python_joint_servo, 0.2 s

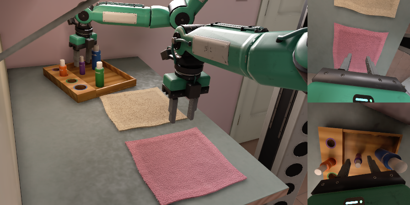R joints 28 10 -2 64 5 -85 39, 664 -352 67, 10 -8 -99, -65 -76 0, 54. L joints 42 48 -88 121 45 -79 4, 359 183 125, 0 -1 -100, -96 -28 0, 45. Torso joints 887. Base. Camera 545 823 523, -15 -86 -48, -99 13 7
right.servo_j([0.482, 0.171, -0.040, 1.112, 0.092, -1.489, 0.674])
right.gripper.move(0.054)
left.servo_j([0.738, 0.835, -1.532, 2.118, 0.779, -1.376, 0.068])
left.gripper.move(0.045)
torso.move(0.887)
base.move(0.000, 0.000, 0.000)

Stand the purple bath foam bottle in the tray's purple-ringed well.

right.servo_j([0.481, 0.169, -0.041, 1.088, 0.090, -1.462, 0.674])
